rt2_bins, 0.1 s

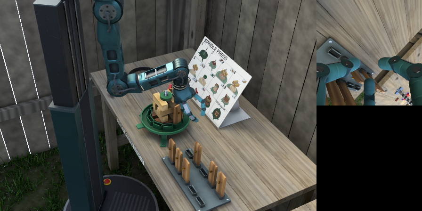R 424 43 193, 57 -20 -80, 68 -44 59, 34, tips 0 -26 152, 22 13 152, -22 13 152. Base. Camera 506 -1269 1302, -15 76 -63, 98 19 1

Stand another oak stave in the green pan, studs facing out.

0 140 108 125 115 130 150 197 128 128 128 128 128 128 128 128 128 128 128 128
